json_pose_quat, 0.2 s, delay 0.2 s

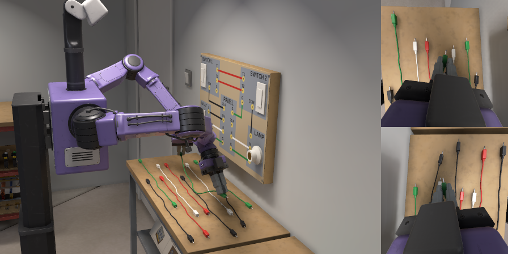R 536 -159 910, 15 -55 -82, -97 -26 0, 12. L 524 294 913, 12 56 -82, 98 -20 1, 12. Camera -63 -1507 1563, 32 91 -27, 94 -33 2
{"right": {"position": [0.536, -0.159, 0.910], "rotation": [0.184, 0.757, -0.581, 0.238], "gripper": 0.012}, "left": {"position": [0.524, 0.294, 0.913], "rotation": [0.187, -0.738, -0.605, -0.232], "gripper": 0.012}}

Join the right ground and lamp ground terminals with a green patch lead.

{"right": {"position": [0.555, -0.153, 0.948], "rotation": [0.125, 0.870, -0.391, 0.272], "gripper": 0.000}, "left": {"position": [0.545, 0.206, 0.950], "rotation": [0.127, -0.858, -0.417, -0.271], "gripper": 0.000}}
